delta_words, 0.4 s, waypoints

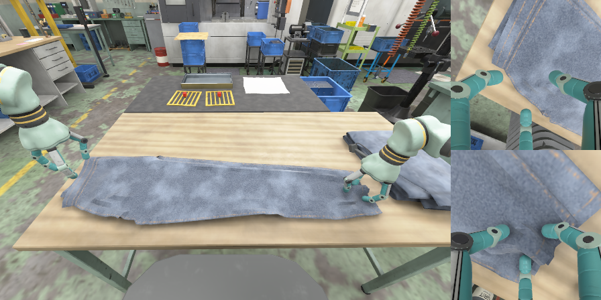R 438 498 362, -15 99 0, 99 15 1, 50, tips 0 -33 145, 29 16 145, -29 16 145. L -450 379 362, 0 100 0, 39 0 92, 70, tips 0 43 147, 37 -21 147, -37 -21 147. Base. Head 0 41. Camera 518, 0 66 75, 100 0 0

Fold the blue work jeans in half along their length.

R right 3 down 3 tipaway 0 close 50t500522493i474486488m527486488 L right 0 open 1t500499499i500500500m500500500 B500500500
